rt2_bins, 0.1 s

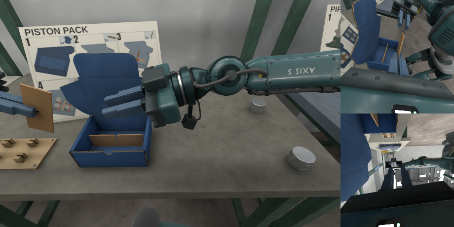R 356 68 1013, 5 97 -25, -98 0 -18, 20. L 384 230 1002, -11 -91 -40, -99 12 0, 2. Base. Head -7 40. Camera 113 -11 1192, 76 -10 -65, -13 -99 0

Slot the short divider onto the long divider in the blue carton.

0 130 136 125 132 134 125 209 128 124 129 121 129 128 255 128 128 128 128 128
